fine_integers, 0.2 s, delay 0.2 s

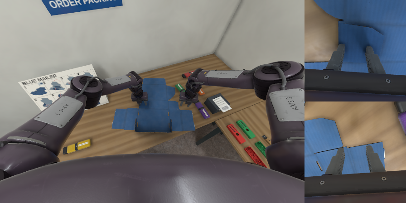R 539 -237 60, 0 1 -100, -17 -99 -1, 40. L 572 75 19, -1 -14 -99, -3 -99 14, 39. Base. Head 0 57. Camera 123 -1 757, 54 0 -84, 0 -100 0
53868,-23720,6044,-31243,2660,13,4020,57160,7457,1900,29992,-420,-106,3945,0,0,0,11,10016

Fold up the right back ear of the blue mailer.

55941,-24163,2126,-31408,466,-15,4020,57085,7420,1212,29933,-483,-106,3964,2,-6,0,6,10017
